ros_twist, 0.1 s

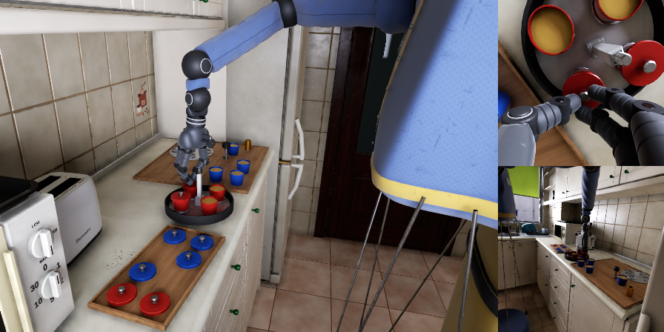R 732 -155 983, 10 2 -99, 32 95 5, 0, tips 0 -12 176, 15 18 178, -15 3 176. Base. Camera 156 759 1462, 35 -86 -38, -92 -39 4

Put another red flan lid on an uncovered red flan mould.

twist: {linear: {x: 0.000, y: 0.000, z: 0.000}, angular: {x: 0.00, y: 0.00, z: 0.00}}
gripper: {position: 0.004}
thumb: {thumb_x: 0.000, thumb_y: -0.012, thumb_z: 0.001}
index: {index_x: 0.000, index_y: 0.017, index_z: 0.001}
middle: {middle_x: 0.000, middle_y: 0.017, middle_z: 0.002}
cmd_vel: {linear: {x: 0.000, y: 0.000}, angular: {z: 0.00}}
